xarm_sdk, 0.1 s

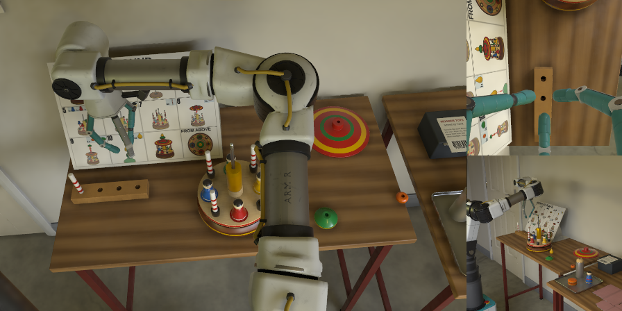R 589 25 196, -2 0 -100, -81 58 1, 25, tips 0 -19 199, 17 9 199, -16 9 199. Base. Camera -40 -152 979, 58 -7 -81, -18 -98 -4
arm.set_servo_cartesian([589.0, 25.3, 195.9, 179.3, -0.8, -125.5])
arm.set_gripper_position(123)
arm.move_thumb(0.0, -19.1, 199.1)
arm.move_index(16.9, 9.2, 199.4)
arm.move_middle(-16.3, 9.5, 199.1)
base.move(0.0, 0.0, 0.0)

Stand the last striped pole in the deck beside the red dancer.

arm.set_servo_cartesian([595.6, 100.5, 178.1, 179.8, -0.3, -132.5])
arm.set_gripper_position(124)
arm.move_thumb(0.0, -18.3, 199.1)
arm.move_index(16.8, 9.5, 199.3)
arm.move_middle(-16.8, 9.6, 199.0)
base.move(-0.1, 0.0, 0.0)
